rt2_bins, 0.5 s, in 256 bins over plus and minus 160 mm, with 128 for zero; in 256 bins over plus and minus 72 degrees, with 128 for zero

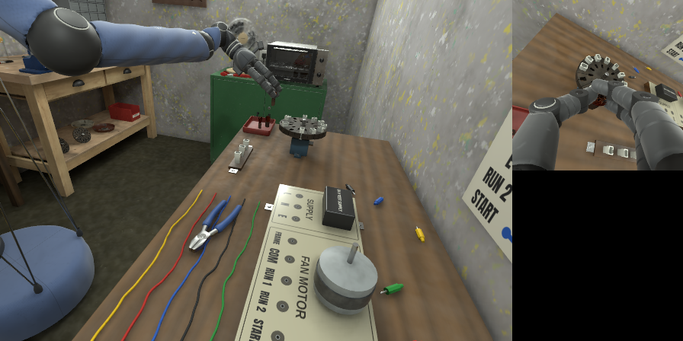R 1022 -307 190, 57 -58 -58, -43 -81 40, 0, tips 0 -11 176, 15 0 174, -15 20 178. Base. Camera 597 -1157 407, 36 79 -49, 93 -37 8

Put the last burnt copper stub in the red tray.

0 118 207 110 128 128 164 255 128 129 128 128 127 128 128 127 128 128 128 128
